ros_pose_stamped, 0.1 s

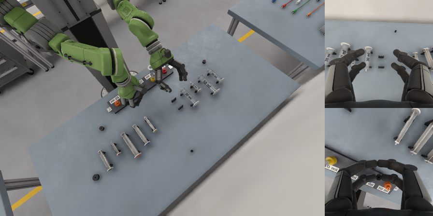R 497 -17 78, 8 4 -100, 50 -87 0, 0, tips 18 -9 130, 18 4 130, -18 12 130, -18 -14 130. L 574 146 141, 77 0 -64, 0 -100 1, 65, tips 19 40 147, 18 -41 146, -18 -41 146, -18 40 146. Base. Camera 820 -66 675, -33 18 -93, 61 79 -7
right_pose: {position: {x: 0.4965, y: -0.0169, z: 0.0785}, orientation: {x: -0.965, y: -0.257, z: -0.045, w: 0.010}}
right_gripper: {position: 0.0000}
right_thumb: {thumb_x: 0.0184, thumb_y: -0.0091, thumb_z: 0.1301}
right_index: {index_x: 0.0184, index_y: 0.0038, index_z: 0.1305}
right_middle: {middle_x: -0.0184, middle_y: 0.0119, middle_z: 0.1301}
right_ring: {ring_x: -0.0184, ring_y: -0.0137, ring_z: 0.1304}
left_pose: {position: {x: 0.5737, y: 0.1456, z: 0.1411}, orientation: {x: 0.905, y: 0.002, z: 0.425, w: 0.004}}
left_gripper: {position: 0.0652}
left_thumb: {thumb_x: 0.0187, thumb_y: 0.0404, thumb_z: 0.1469}
left_index: {index_x: 0.0184, index_y: -0.0407, index_z: 0.1462}
left_middle: {middle_x: -0.0184, middle_y: -0.0407, middle_z: 0.1462}
left_ring: {ring_x: -0.0184, ring_y: 0.0400, ring_z: 0.1465}
base: {forward: 0.0000, left: 0.0000, turn_left: 0.000}

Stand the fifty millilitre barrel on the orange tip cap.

right_pose: {position: {x: 0.4901, y: -0.0021, z: 0.0833}, orientation: {x: -0.965, y: -0.257, z: -0.046, w: 0.010}}
right_gripper: {position: 0.0003}
right_thumb: {thumb_x: 0.0184, thumb_y: -0.0077, thumb_z: 0.1293}
right_index: {index_x: 0.0184, index_y: 0.0016, index_z: 0.1284}
right_middle: {middle_x: -0.0184, middle_y: 0.0094, middle_z: 0.1287}
right_ring: {ring_x: -0.0184, ring_y: -0.0114, ring_z: 0.1294}
left_pose: {position: {x: 0.6000, y: 0.1717, z: 0.1334}, orientation: {x: 0.937, y: 0.001, z: 0.349, w: 0.002}}
left_gripper: {position: 0.0650}
left_thumb: {thumb_x: 0.0187, thumb_y: 0.0410, thumb_z: 0.1466}
left_index: {index_x: 0.0184, index_y: -0.0412, index_z: 0.1464}
left_middle: {middle_x: -0.0184, middle_y: -0.0412, middle_z: 0.1462}
left_ring: {ring_x: -0.0184, ring_y: 0.0404, ring_z: 0.1466}
base: {forward: 0.0001, left: 0.0001, turn_left: 0.000}
